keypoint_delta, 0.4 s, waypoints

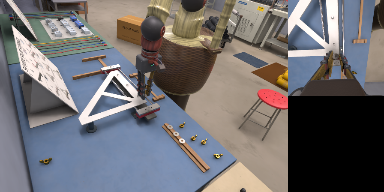R 57 488 631, 1 100 -1, 83 0 55, 21. Base. Camera 605, 7 63 78, 99 -11 0

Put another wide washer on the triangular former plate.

R474515528505500507491500498 B500500500
